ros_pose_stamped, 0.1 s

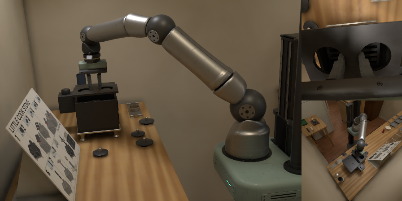R 542 -394 206, 0 0 -100, 100 1 0, 26. Base. Camera 484 1094 606, -11 -95 -30, -99 13 -5
pose: {position: {x: 0.5421, y: -0.3937, z: 0.2060}, orientation: {x: -0.705, y: -0.709, z: 0.001, w: 0.002}}
gripper: {position: 0.0258}
base: {forward: 0.0000, left: 0.0000, turn_left: 0.000}

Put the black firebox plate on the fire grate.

pose: {position: {x: 0.5438, y: -0.4059, z: 0.2064}, orientation: {x: -0.703, y: -0.711, z: 0.001, w: -0.001}}
gripper: {position: 0.0000}
base: {forward: 0.0000, left: 0.0001, turn_left: 0.000}
